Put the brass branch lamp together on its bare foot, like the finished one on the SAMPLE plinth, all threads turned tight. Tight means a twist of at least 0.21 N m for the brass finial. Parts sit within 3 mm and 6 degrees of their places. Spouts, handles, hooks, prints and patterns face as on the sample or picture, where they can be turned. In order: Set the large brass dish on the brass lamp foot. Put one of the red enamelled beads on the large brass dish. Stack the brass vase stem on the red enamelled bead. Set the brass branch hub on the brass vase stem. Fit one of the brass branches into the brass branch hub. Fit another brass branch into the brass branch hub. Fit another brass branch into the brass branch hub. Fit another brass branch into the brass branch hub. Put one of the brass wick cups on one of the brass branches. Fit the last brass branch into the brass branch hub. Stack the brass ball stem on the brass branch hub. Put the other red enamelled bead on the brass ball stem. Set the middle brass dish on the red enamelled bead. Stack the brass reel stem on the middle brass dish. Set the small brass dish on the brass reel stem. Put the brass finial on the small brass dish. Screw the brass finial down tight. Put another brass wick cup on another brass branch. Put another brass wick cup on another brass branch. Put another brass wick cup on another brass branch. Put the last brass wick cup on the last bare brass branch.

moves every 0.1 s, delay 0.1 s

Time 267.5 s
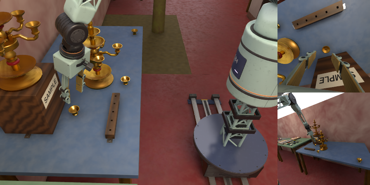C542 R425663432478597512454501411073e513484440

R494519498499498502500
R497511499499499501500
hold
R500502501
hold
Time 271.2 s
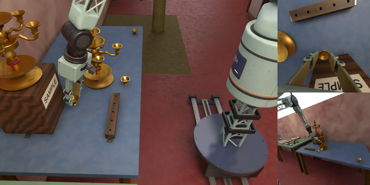C542 R423666437473596507466497406049e509489443

R502450535501485500500
R499450536502486499500
R496452536503487498500
R493453539503486498500
R492455541502486498500
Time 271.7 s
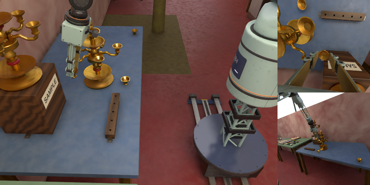C542 R423640457472596501493499400049e519468461

R492465541501487498500
R492476538500488499500
R494490531500491499500
R495500523500494499500
R497505512501496500500
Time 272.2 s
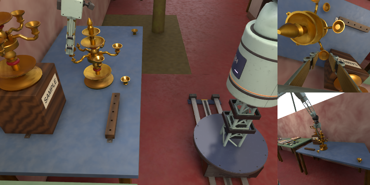C542 R420626477475597495515499401049e524460477

R499506505
hold
R500502500
hold
hold
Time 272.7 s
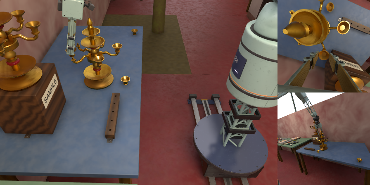C542 R419628479475597496518500402049e523462480

hold
R500503500
R500506500
R500508500
R501506500
R500505500
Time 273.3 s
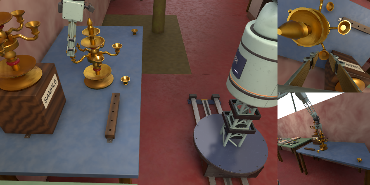C542 R419631479475597496518500402049e522464480

R500504499
hold
hold
hold
R500502501
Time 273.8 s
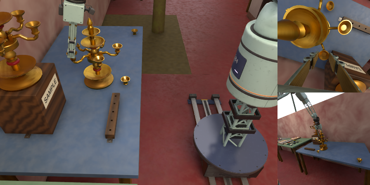C542 R419632479475597496518500402049e521465479

R500504501
R500504500
R501503499
hold
R500501500
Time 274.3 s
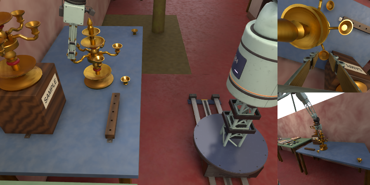C542 R419634479475597496518500402049e520465480

hold
hold
R500500500500500500518
hold
hold
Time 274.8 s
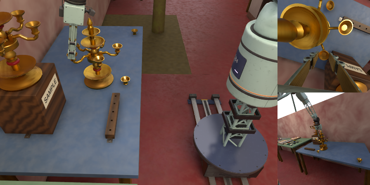C542 R419634479475597496518500402050e520466480

hold
hold
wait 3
R502495501
R503489501
R505484499500499500500
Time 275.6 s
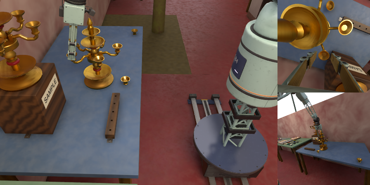C542 R419634479475597496518500402068e521465480

R507485495501497499500
R512488486502492497500
R517492476504487495500
R524497466506481493500
R530502458508476492500
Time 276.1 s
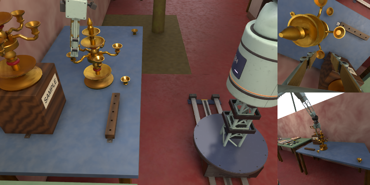C542 R425627473479598496529503404068e525459476

R534509457509472492500
R537514459510470492503
R538519464511469492500
R540523471511469493505
R542527483510469494500
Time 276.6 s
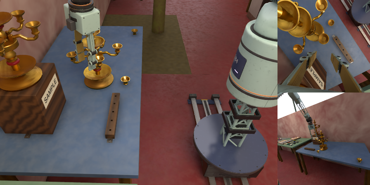C542 R444632451491599506575511435071e527458457

R546529495510470495500
R546531509509471495500
R544531520508473495500
R538529532507477495500
R532527539506481495500
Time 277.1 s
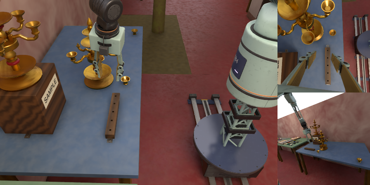C542 R468648451491598520599511488073e528460446

R525526547504484495500
R518526553503485495500
R511524553502488495500
R506521547502491496500
R502517537502494498500
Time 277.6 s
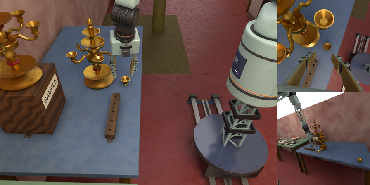C542 R481663477492597524598503521073e520467460

R500514525502496499500
R499511514
R498508505
R499503502501500500500
R499501500
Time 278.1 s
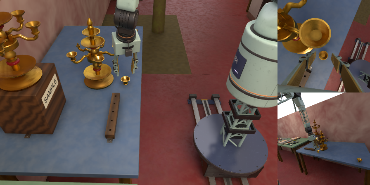C542 R481670489493597524596500528073e515474470

R499501500
hold
hold
hold
R500507500
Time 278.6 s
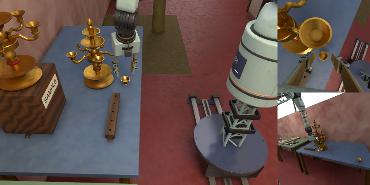C542 R481671489493597525596500528073e514474469

R500515500
R500521500
R500521500
R500517499
R499511499
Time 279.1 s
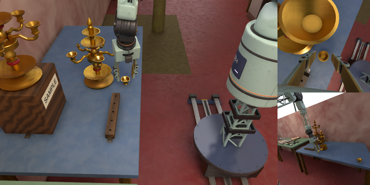C542 R481680489493597525596499528073e510482469

hold
hold
hold
hold
R500501500500500500460
R500500500500500500460
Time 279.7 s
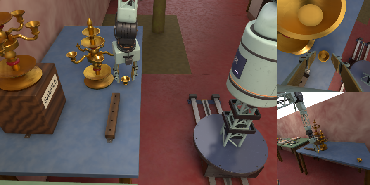C542 R481682489493597525596500528073e508484469

R500500500500500500460
R500500500500500500460
R500500500500500500460
R500500500500500500490
R500500500500500500490
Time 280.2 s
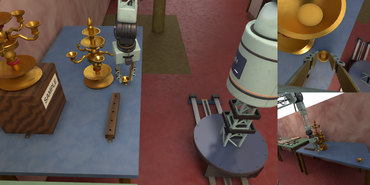C542 R481682489493597525596500528049e508484469

R500500500500500500490
hold
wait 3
R500494500
R500488501
R505484503500501500500
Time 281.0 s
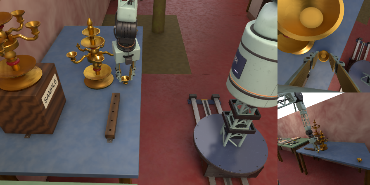C542 R481680489493597525596500528049e509483469

R511483506499502500500
R523480512499505499500
R533477519499508498500
R538472527499512498500
R537467535500516498500
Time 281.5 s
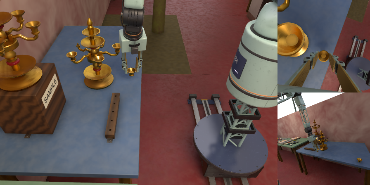C542 R492669496495597524598500519049e515472474

R525462541501519499500
R510461543503521500500
R494463541504521500500
R482465536505520500500
R472464535505521500500
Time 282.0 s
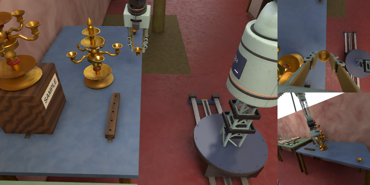C542 R498648517502597526598502483049e530455490

R464463534504522501500
R458463533502521500500
R455465531501521500500
R455471526500519501500
R458478519499516501500
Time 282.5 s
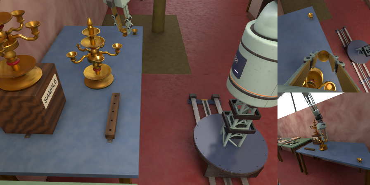C542 R477628535515596524583501444049e534452499

R465485512499512501500
R472493505499508501500
R481498500500504502500
R489501498
R495502497
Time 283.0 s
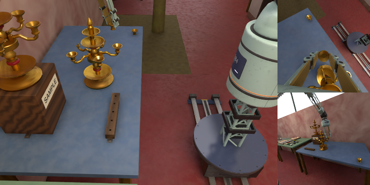C542 R462623539519596518572499431049e529459504

hold
hold
R499500500
R496500496
R492501491
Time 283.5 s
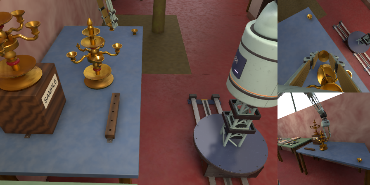C542 R461624537518597519572500431049e528459503

R486501485
R481503481
R480505479
R481507480
R487510487
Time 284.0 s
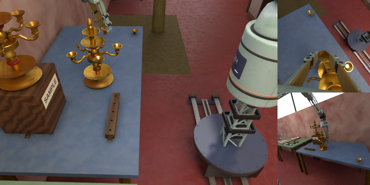C542 R452625529519596519572500431049e523464498

R494514493
R498513498499500501500
R500509500
R500505501
R500505500
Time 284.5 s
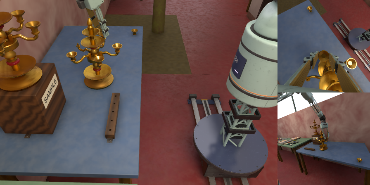C542 R450631526518597519572500431049e519469496

hold
hold
hold
R500502500
R500504500
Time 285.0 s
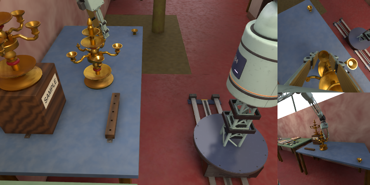C542 R449632526518597519572500431049e519469496

R500504501
R500503500
hold
hold
hold
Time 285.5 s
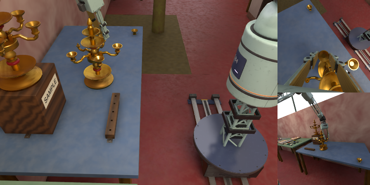C542 R449634526518597519572500431049e518471496

R500500500500500500519
hold
hold
hold
hold
hold
